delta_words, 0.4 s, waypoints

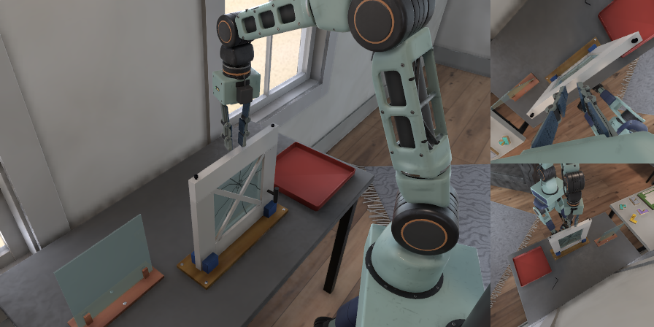R -13 557 822, -1 100 1, 88 1 48, 26. Base. Camera 934, 1 61 79, 100 -2 0

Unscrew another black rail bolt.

R right 75 down 2 away 89 cw 28 B500500500
